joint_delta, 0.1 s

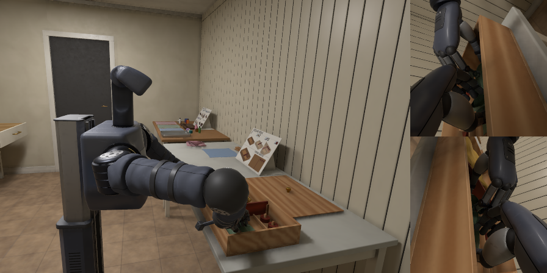R joints 100 39 -136 119 150 24 -91, 490 -51 57, 51 19 -84, 15 94 30, 28, tips 15 25 124, 21 69 125, 4 68 125, -12 69 121, -28 71 109. L joints 36 41 -62 125 22 -52 0, 474 38 55, 53 -2 -85, -31 92 -21, 29, tips 15 -25 124, 21 -68 125, 4 -69 125, -13 -69 122, -28 -71 109. Torso joints 662. Base. Camera 223 -880 605, 13 97 -21, 99 -13 4

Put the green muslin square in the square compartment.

R516493492506512498498501t500500500i500501500m501502500r499500500l500500500 L510497502504511488500502t500500500i500500500m500496501r500500500l499501501 B500500500
